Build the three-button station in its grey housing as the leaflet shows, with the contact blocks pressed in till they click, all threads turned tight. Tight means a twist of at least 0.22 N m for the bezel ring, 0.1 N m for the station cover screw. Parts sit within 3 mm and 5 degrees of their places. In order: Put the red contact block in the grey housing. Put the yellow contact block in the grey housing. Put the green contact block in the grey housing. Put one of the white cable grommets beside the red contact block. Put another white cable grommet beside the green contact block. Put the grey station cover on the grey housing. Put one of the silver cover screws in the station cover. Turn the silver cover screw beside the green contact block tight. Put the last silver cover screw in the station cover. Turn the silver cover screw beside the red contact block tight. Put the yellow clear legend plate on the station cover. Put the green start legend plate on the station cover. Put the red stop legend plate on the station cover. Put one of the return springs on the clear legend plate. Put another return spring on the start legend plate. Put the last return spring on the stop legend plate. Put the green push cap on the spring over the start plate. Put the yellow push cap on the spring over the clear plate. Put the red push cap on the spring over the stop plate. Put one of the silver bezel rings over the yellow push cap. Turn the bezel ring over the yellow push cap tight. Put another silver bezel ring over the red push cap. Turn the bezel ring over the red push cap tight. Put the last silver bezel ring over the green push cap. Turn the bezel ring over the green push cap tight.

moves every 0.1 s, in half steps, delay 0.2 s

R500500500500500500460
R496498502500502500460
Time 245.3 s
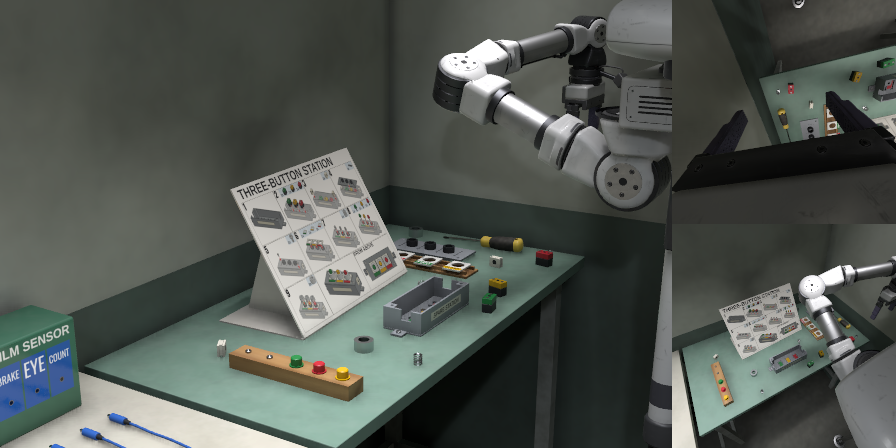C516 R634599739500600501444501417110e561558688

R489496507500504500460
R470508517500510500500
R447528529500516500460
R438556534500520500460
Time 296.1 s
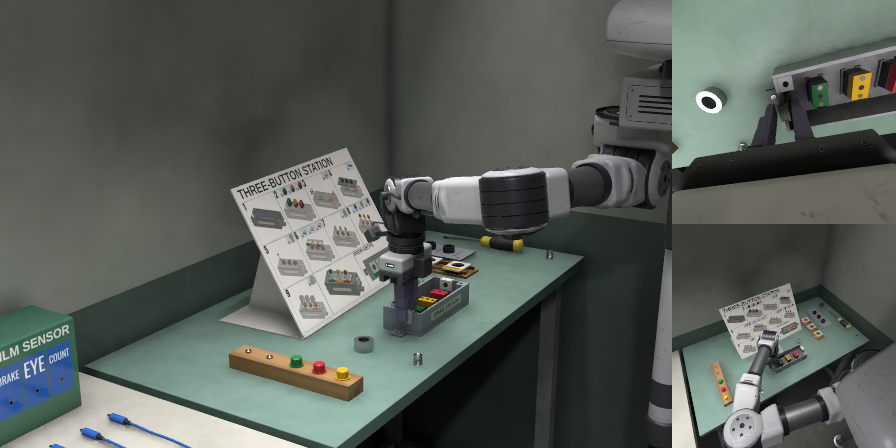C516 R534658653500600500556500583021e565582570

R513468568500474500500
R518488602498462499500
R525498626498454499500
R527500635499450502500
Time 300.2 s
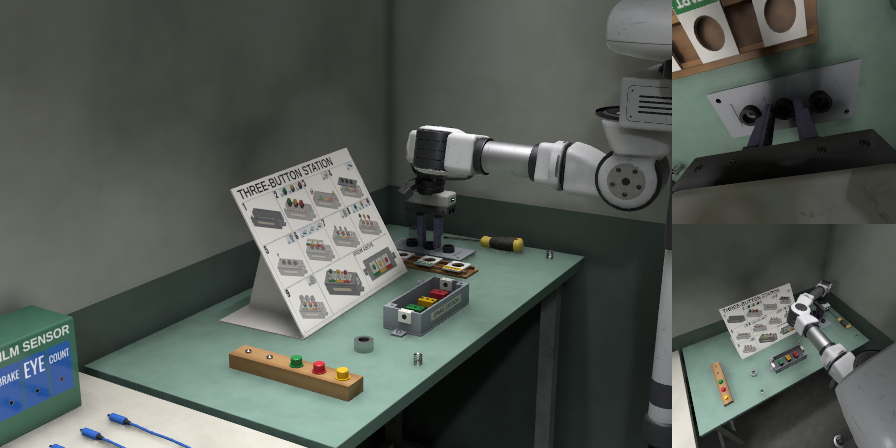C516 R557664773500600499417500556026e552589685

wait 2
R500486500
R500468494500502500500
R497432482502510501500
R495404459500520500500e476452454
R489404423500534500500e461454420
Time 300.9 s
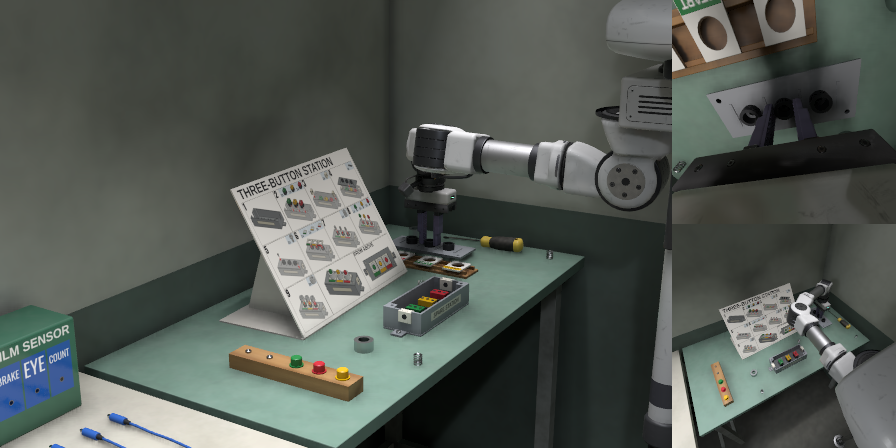C516 R558657772500600500419500558026e551586683

R487426392498548499500e454460393
R482458370498556499500
R483484362498562499500
R483498360498564499500
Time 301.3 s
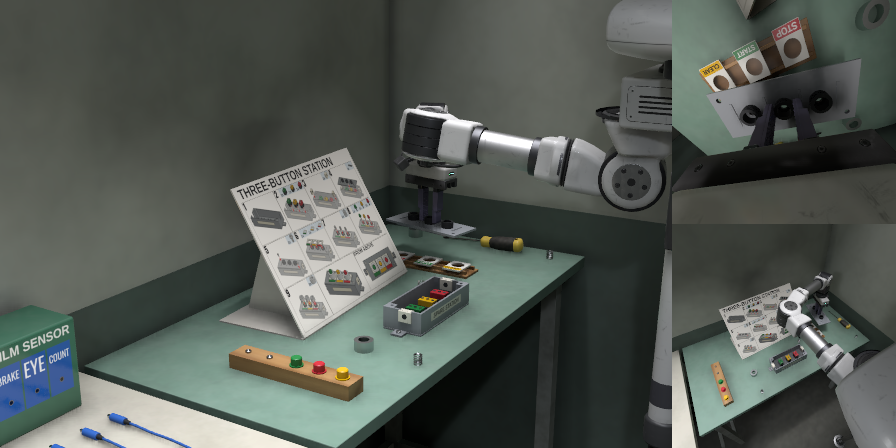C516 R555642756499600500436499577026e543577663

R483500360498564499500
R483500360498564499500
R484500358498564499500
R484500358498564499500
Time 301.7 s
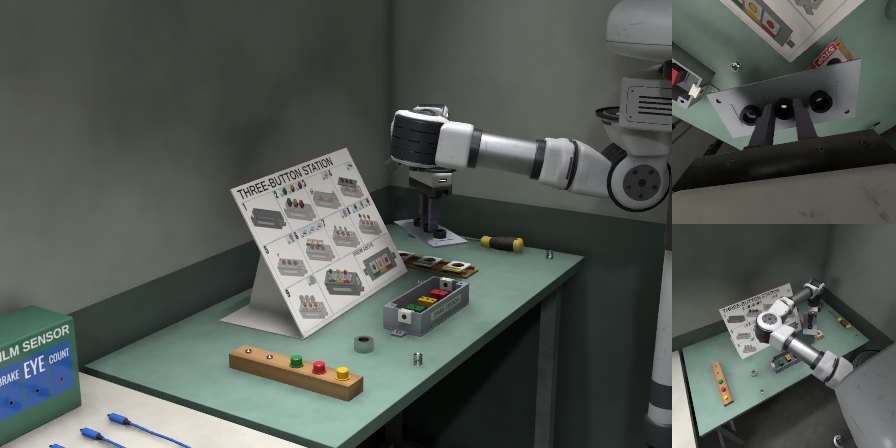C516 R552642728499600500475499597026e538576635

R483500360498564499500e525510353
R483500360498562499500e536516355
R483502362498562499500
R486500378501556498500
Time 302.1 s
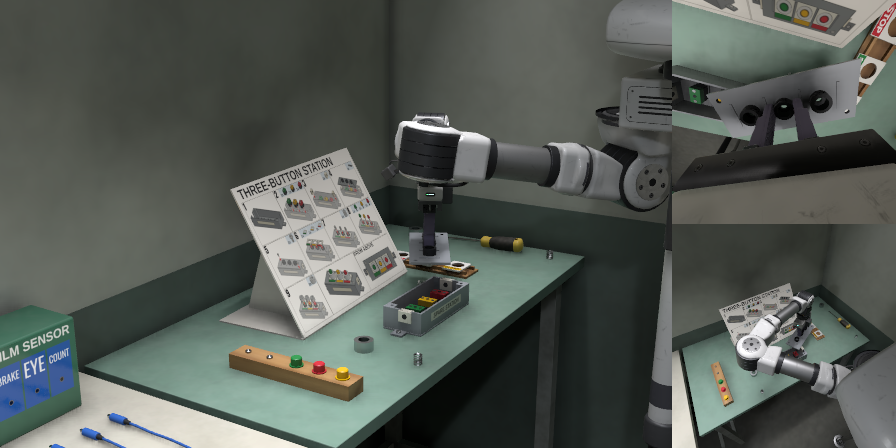C516 R548642696499600500524500597026e543577606

R487502400500546500500
R492508435498530499500
R496514468498516499500
R499516489
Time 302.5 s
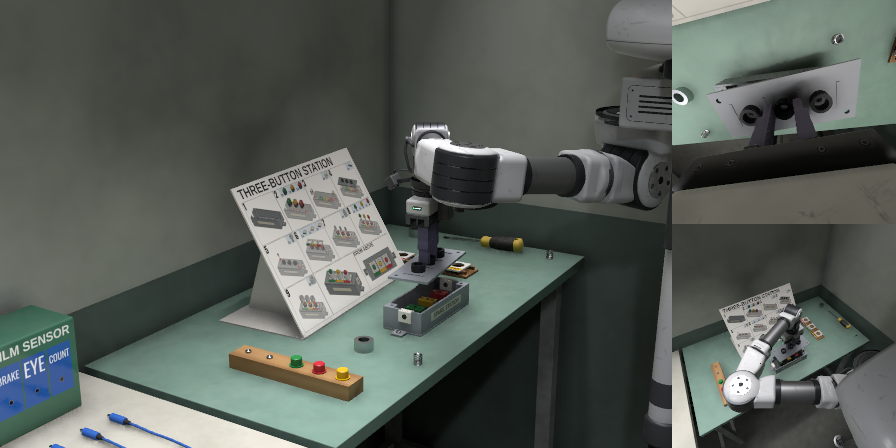C516 R546642676499600501553500585026e553579585

R500514497
R500508500
R500504500
hold
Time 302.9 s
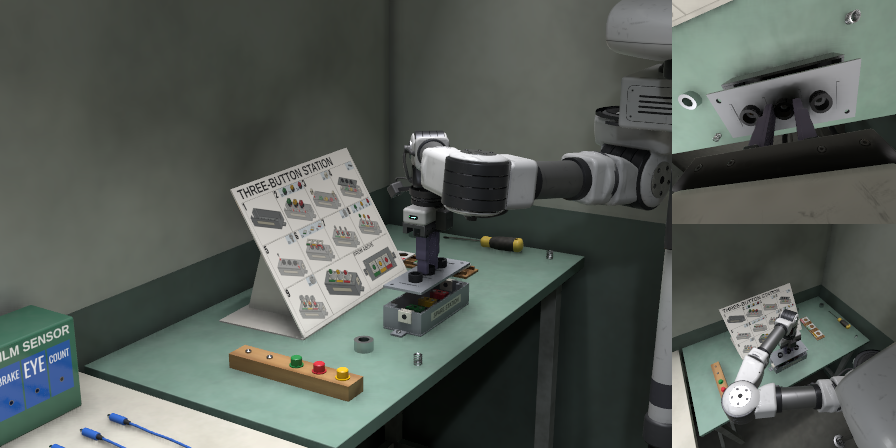C516 R546645674500600500556500583026e554581584

hold
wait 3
R500506500
R500516500
R500522500
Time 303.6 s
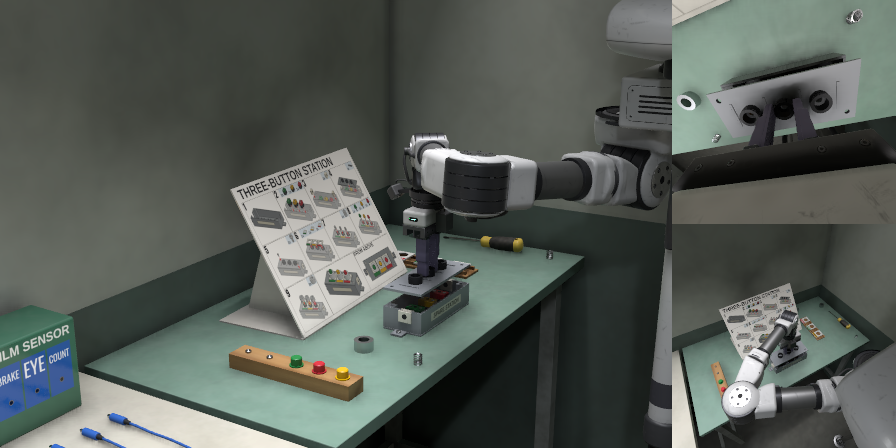C516 R545646674499600500556500583026e553581584

R500520503500500503500
R500520503
R502518501
R500514500
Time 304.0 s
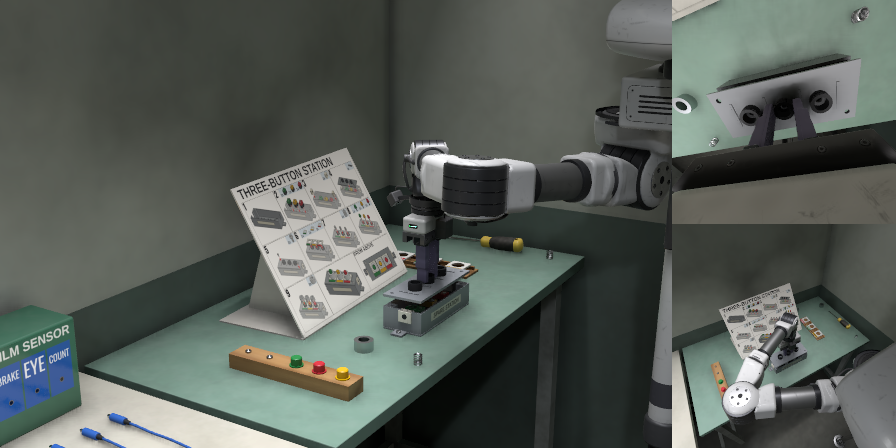C516 R546650674499600500556501583026e553583584

R500508500
hold
R500502500
R500502500
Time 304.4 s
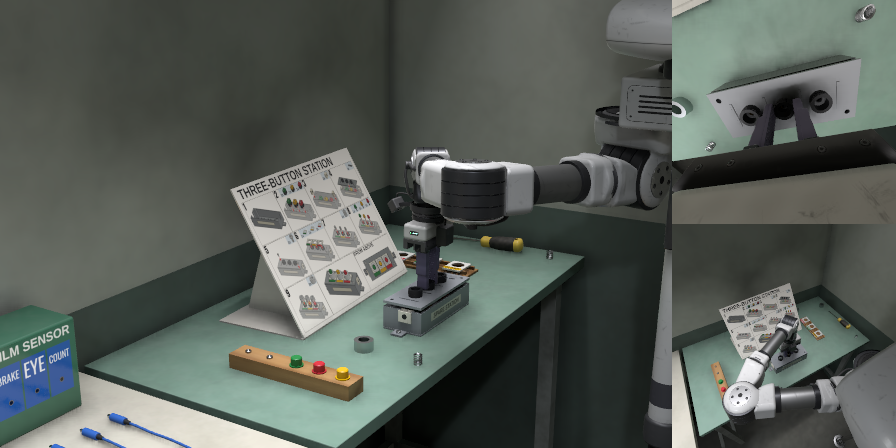C516 R546652674498600500556501583026e553584584

R500504500
hold
R500502500
hold
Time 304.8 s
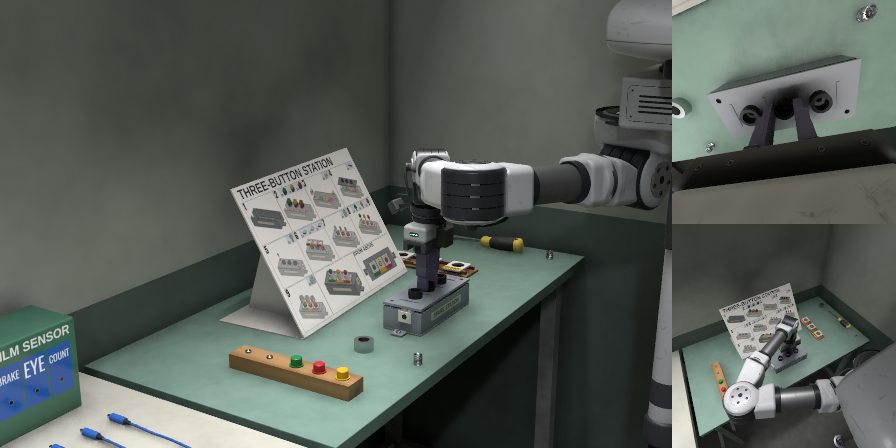C516 R545653674498600500556501583026e553584584

hold
R500500500
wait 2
R500502500
R500504500500500500510
R500502500500500500509
hold
